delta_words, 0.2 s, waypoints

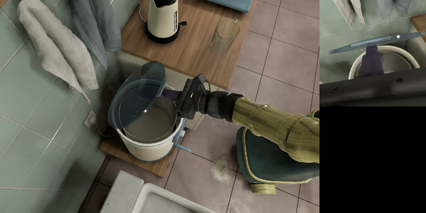R 23 590 290, -86 35 36, 38 -1 93, 0. Camera 1499, 3 92 38, 100 -3 0

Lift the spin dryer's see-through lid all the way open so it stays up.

R left 37 up 32 away 15 tipaway 0
